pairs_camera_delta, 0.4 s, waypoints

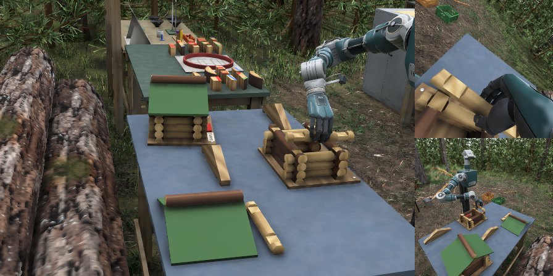R 381 -7 1584, -5 91 41, 17 41 -90, 28, tips 15 25 124, 21 68 125, 4 68 125, -12 68 122, -28 64 109. Base. Camera 789, 4 -91 -41

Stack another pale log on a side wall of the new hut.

position x=+5 y=+16 z=+17 rotation rx=+0.0 ry=-3.7 rz=-1.6 grip=-15 thumb thumb_x=-1 thumb_y=+20 thumb_z=-6 index index_x=+0 index_y=-12 index_z=-3 middle middle_x=+0 middle_y=-6 middle_z=-2 ring ring_x=+0 ring_y=-4 ring_z=-1 little little_x=+0 little_y=+0 little_z=+0
